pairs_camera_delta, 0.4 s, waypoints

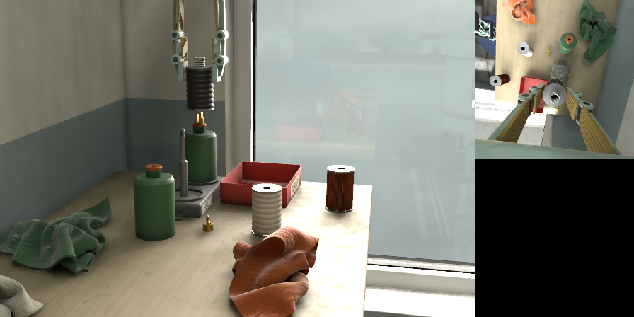R -79 -184 1329, 0 97 23, -97 -6 22, 57. Base. Camera 436, 0 -97 -24

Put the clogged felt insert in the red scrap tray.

position x=+102 y=+73 z=+104 rotation rx=+0.1 ry=+0.1 rz=-0.3 grip=-5 | base forward=+0 left=+0 turn_left=+0.0
